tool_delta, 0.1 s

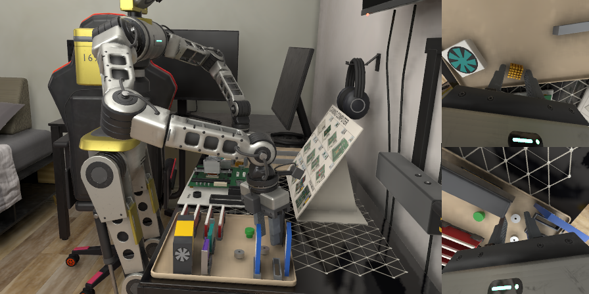R 116 418 843, 14 98 10, 57 0 -82, 36. L 83 447 1518, 0 100 0, 90 0 -43, 40. Base. Camera 1228, 1 25 97, 100 -2 0

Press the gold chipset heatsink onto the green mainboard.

R500500500 L500500500500500500460 B500500500
